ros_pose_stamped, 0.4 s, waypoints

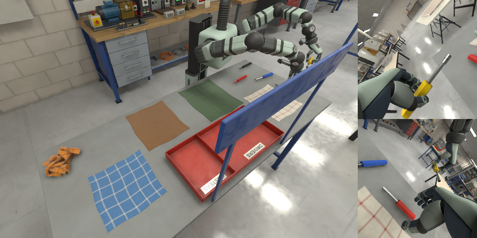R 544 84 115, 0 0 -100, 29 96 0, 50, tips 12 8 105, 18 71 106, 3 70 105, -10 72 102. L 588 295 161, 0 0 -100, -100 1 0, 18, tips 12 -22 104, 18 -52 106, 3 -53 105, -10 -52 102. Base. Camera 610 -1109 770, -44 54 -72, 78 63 -1
right_pose: {position: {x: 0.5443, y: 0.0838, z: 0.1151}, orientation: {x: -0.146, y: -0.989, z: 0.001, w: 0.002}}
right_gripper: {position: 0.0500}
right_thumb: {thumb_x: 0.0125, thumb_y: 0.0078, thumb_z: 0.1047}
right_index: {index_x: 0.0176, index_y: 0.0705, index_z: 0.1056}
right_middle: {middle_x: 0.0034, middle_y: 0.0703, middle_z: 0.1054}
right_ring: {ring_x: -0.0104, ring_y: 0.0715, ring_z: 0.1022}
left_pose: {position: {x: 0.5876, y: 0.2946, z: 0.1611}, orientation: {x: 0.703, y: -0.712, z: 0.001, w: 0.001}}
left_gripper: {position: 0.0179}
left_thumb: {thumb_x: 0.0117, thumb_y: -0.0219, thumb_z: 0.1044}
left_index: {index_x: 0.0180, index_y: -0.0521, index_z: 0.1057}
left_middle: {middle_x: 0.0030, middle_y: -0.0528, middle_z: 0.1052}
left_ring: {ring_x: -0.0103, ring_y: -0.0518, ring_z: 0.1023}
base: {forward: 0.0000, left: 0.0000, turn_left: 0.000}

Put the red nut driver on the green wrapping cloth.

right_pose: {position: {x: 0.5601, y: 0.1282, z: 0.0903}, orientation: {x: -0.121, y: -0.993, z: 0.003, w: 0.001}}
right_gripper: {position: 0.0497}
right_thumb: {thumb_x: 0.0126, thumb_y: 0.0076, thumb_z: 0.1047}
right_index: {index_x: 0.0176, index_y: 0.0700, index_z: 0.1056}
right_middle: {middle_x: 0.0034, middle_y: 0.0704, middle_z: 0.1053}
right_ring: {ring_x: -0.0104, ring_y: 0.0713, ring_z: 0.1022}
left_pose: {position: {x: 0.5732, y: 0.3144, z: 0.1615}, orientation: {x: 0.702, y: -0.712, z: 0.001, w: 0.001}}
left_gripper: {position: 0.0030}
left_thumb: {thumb_x: 0.0127, thumb_y: -0.0429, thumb_z: 0.0984}
left_index: {index_x: 0.0168, index_y: -0.0391, index_z: 0.1007}
left_middle: {middle_x: 0.0034, middle_y: -0.0470, middle_z: 0.1022}
left_ring: {ring_x: -0.0104, ring_y: -0.0485, ring_z: 0.1016}
base: {forward: -0.0001, left: 0.0000, turn_left: 0.000}
